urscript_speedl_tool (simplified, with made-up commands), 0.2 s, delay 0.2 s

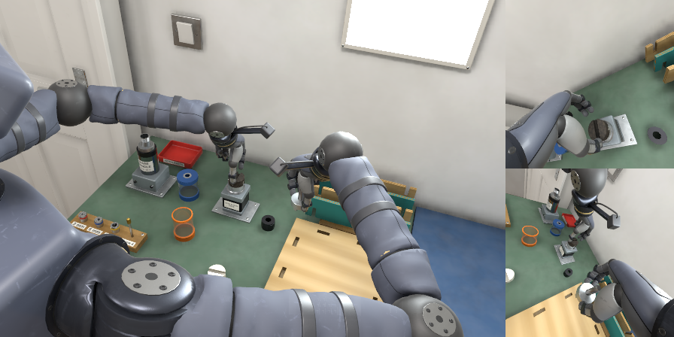R 112 649 687, 0 100 0, -25 0 97, 33, tips 15 22 124, 24 70 125, 6 70 125, -10 43 56, -22 42 50. L -32 729 869, 0 99 -12, -14 -12 -98, 51, tips 14 -12 124, 24 -78 125, 6 -78 125, -10 -40 66, -21 -39 59. Base. Camera 849, 1 64 77, 100 -2 0

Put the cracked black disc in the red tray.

right: speedl(in_tool([0.000, 0.000, 0.000, 0.00, 0.00, 0.00]), a=5)
right: rq_move(207)
right: set_thumb([0.000, 0.000, 0.000])
right: set_index([0.000, 0.000, 0.000])
right: set_middle([0.000, 0.000, 0.000])
right: set_ring([0.000, 0.000, 0.000])
right: set_little([0.000, 0.000, 0.000])
left: speedl(in_tool([0.000, 0.028, 0.006, 0.13, -0.02, -0.21]), a=5)
left: rq_move(131)
left: set_thumb([0.000, 0.000, 0.000])
left: set_index([0.000, 0.000, 0.000])
left: set_middle([0.000, 0.000, 0.000])
left: set_ring([0.000, 0.000, 0.000])
left: set_little([0.000, 0.000, 0.000])
set_base([0.000, 0.000, 0.00])
